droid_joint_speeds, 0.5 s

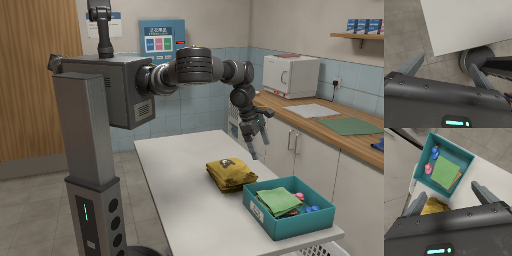R joints 68 138 -78 133 -70 -10 1, 81 -669 1091, 10 -34 -94, -99 5 -12, 108. L joints 96 64 -116 126 -43 -6 76, 437 277 981, 20 -43 -88, -94 -35 -3, 110. Torso joints 820. Base. Camera -912 -930 1533, 83 45 -34, 47 -88 -2

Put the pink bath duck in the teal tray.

done
